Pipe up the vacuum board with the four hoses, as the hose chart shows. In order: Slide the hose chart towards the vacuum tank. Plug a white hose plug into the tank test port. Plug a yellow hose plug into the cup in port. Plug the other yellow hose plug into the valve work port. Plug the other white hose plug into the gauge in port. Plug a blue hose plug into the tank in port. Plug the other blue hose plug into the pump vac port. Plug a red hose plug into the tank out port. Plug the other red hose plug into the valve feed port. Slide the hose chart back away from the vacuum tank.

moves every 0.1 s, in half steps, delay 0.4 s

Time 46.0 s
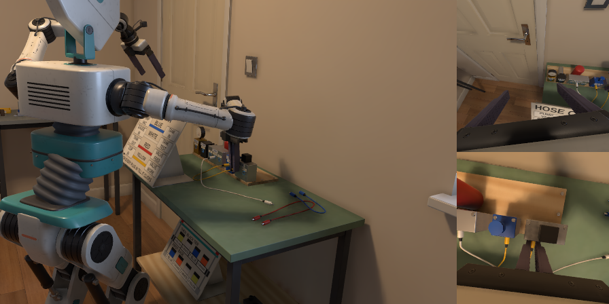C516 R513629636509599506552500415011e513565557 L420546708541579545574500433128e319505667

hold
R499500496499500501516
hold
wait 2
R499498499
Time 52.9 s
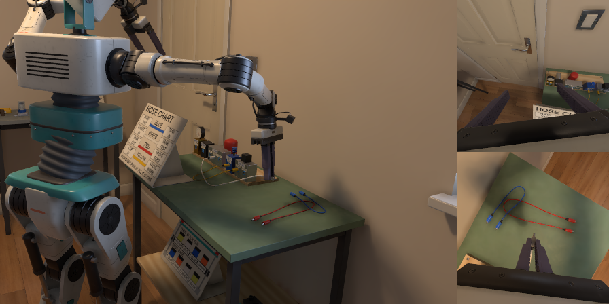C516 R541616580511599491439500421011e506525520 L420524708541579545574500433128e319483667

R441504598504474499500
R439502600504474499500
R441502598507474498500
R441504598507474498500
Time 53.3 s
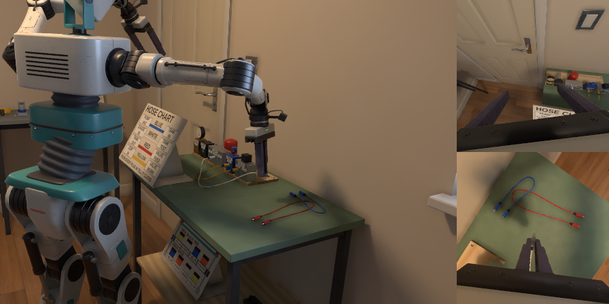C516 R535617591513599494447502415011e508527524 L420524708540579545574500433128e319483667

R439504600506474500500
R439502600506474500500
R441502598507474498500
R441504598507474498500e494526584
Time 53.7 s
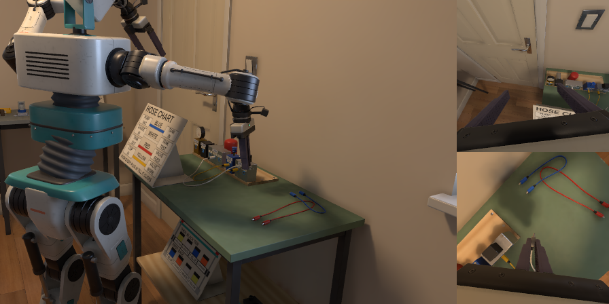C516 R522617612515599500464506407011e512536536 L420524708540579545574500433128e319483667

R439504600507472498500
R441504601508474500500
R442504600507474501500
R441504598507474501500
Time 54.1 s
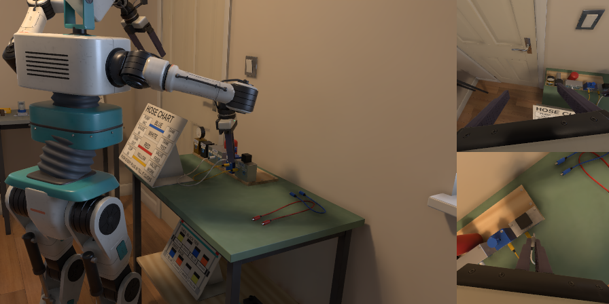C516 R506618637514599508486510401011e512546558 L420524708540579545574500433128e319483667

R439504600508474500500
R439506600510474501500
R441506601510474501500
R441506601511474503500
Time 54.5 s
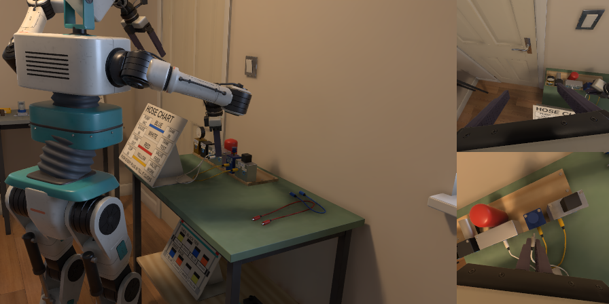C516 R493619659511598515506514401011e507551577 L420524708540579545574500433128e319483667

R439508600511474503500
R439510600511474503500
R441514601513474504500
R443518598514476505500
